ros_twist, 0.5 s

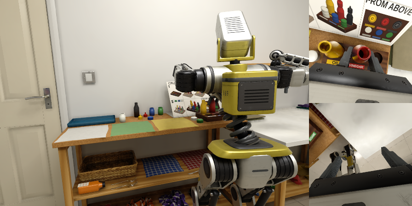R 260 -360 192, 0 0 -100, -26 -97 0, 110. L 480 -67 100, 56 11 -82, 20 -98 0, 43. Base. Camera -730 395 301, 99 -3 -15, -4 -100 -4

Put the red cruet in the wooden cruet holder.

right_twist: {linear: {x: 0.000, y: 0.000, z: 0.000}, angular: {x: 0.00, y: 0.00, z: 0.00}}
right_gripper: {position: 0.110}
left_twist: {linear: {x: -0.005, y: -0.001, z: -0.012}, angular: {x: 0.00, y: 0.00, z: 0.00}}
left_gripper: {position: 0.037}
cmd_vel: {linear: {x: 0.000, y: 0.000}, angular: {z: 0.000}}
